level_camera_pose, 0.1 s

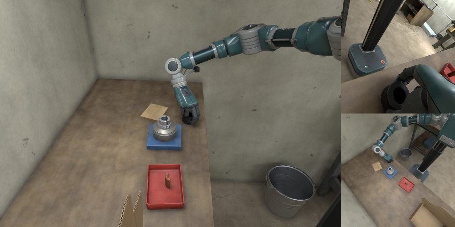R 86 613 820, 1 100 0, 51 0 -86, 51, tips 15 15 124, 24 80 125, 6 81 125, -10 40 61, -21 40 55. Base. Camera 1486, 0 59 81, 100 -1 0
R521653455501600500551500414051t500500500i500500500m500500500r500500500l500500500 B500500500

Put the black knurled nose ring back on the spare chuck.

R521645455501600500555500417036t502524495i499488498m500487497r500500498l500500498
